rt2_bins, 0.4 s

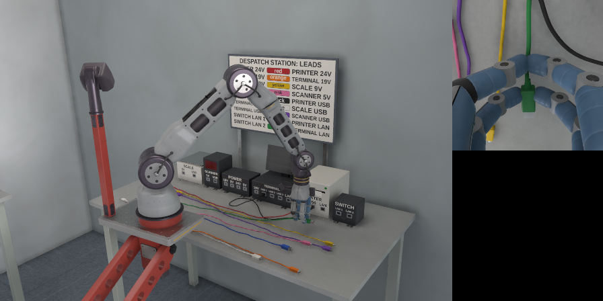R 630 -400 854, 0 0 -100, 99 10 0, 0, tips 18 -4 144, 18 6 144, -18 12 146, -18 -12 146. Base. Camera -838 -1025 1661, 80 52 -31, 54 -84 -4

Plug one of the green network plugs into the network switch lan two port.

0 137 91 144 127 128 218 255 128 128 128 128 128 128 128 128 128 128 128 128 128 128 128
